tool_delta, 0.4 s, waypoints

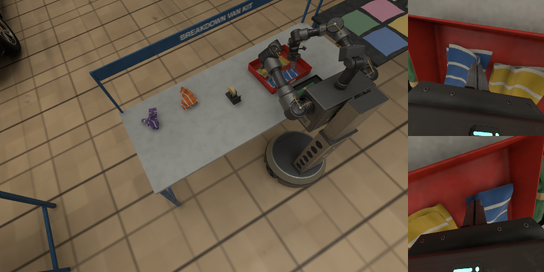R 607 1376 1290, 15 94 -32, 41 -35 -84, 2. L 411 1374 1196, 16 94 -32, -41 35 84, 1. Base. Camera 1407, -8 89 45, 100 9 0

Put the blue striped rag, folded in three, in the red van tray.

R500497502498500500504 L500504503503500500499 B500500500
